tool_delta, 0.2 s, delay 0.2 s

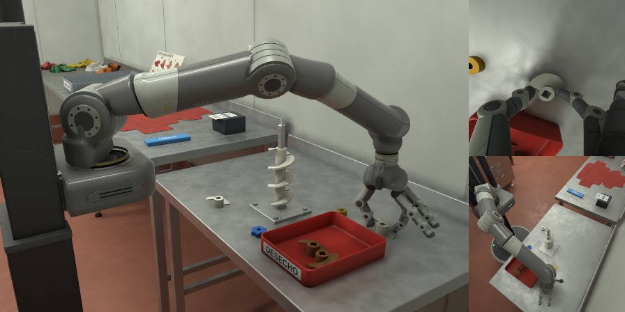R 404 576 1069, 4 100 -3, 82 -5 -57, 44, tips 0 -35 176, 30 124 157, 0 32 178, -30 125 157. Camera 610, 0 33 94, 100 1 0

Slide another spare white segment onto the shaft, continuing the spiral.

R500500500500500500469t500515500i500500500m500484500r500500500
